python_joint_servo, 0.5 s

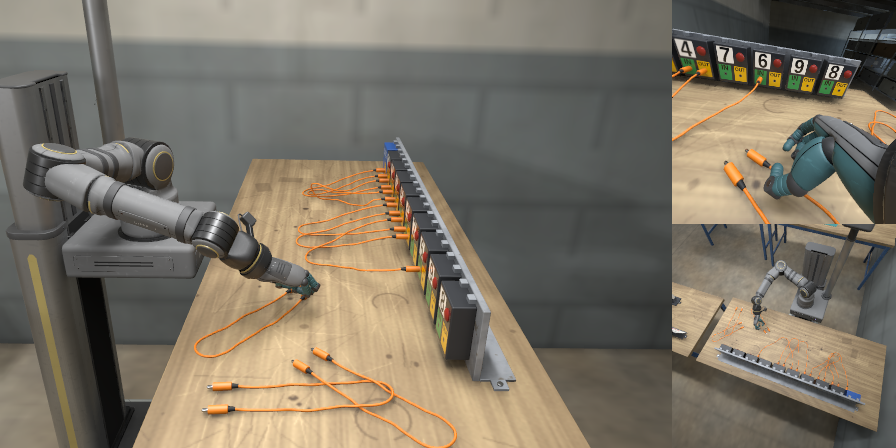R joints 114 76 78 106 -43 37 -1, 409 -259 894, 17 55 -82, 94 -34 -3, 12, tips 14 22 91, 14 56 91, 5 36 63. Torso joints 540. Base. Camera 444 -1153 1422, 3 92 -40, 100 -3 3
arm.servo_j([1.996, 1.323, 1.364, 1.857, -0.745, 0.650, -0.013])
arm.gripper.move(0.012)
arm.move_thumb(0.014, 0.022, 0.091)
arm.move_index(0.014, 0.056, 0.091)
arm.move_middle(0.005, 0.036, 0.063)
torso.move(0.540)
base.move(0.000, 0.000, 0.000)

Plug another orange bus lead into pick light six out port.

arm.servo_j([1.993, 1.292, 1.306, 1.917, -0.768, 0.529, 0.064])
arm.gripper.move(0.008)
arm.move_thumb(0.014, 0.025, 0.091)
arm.move_index(0.015, 0.051, 0.091)
arm.move_middle(0.004, 0.036, 0.063)
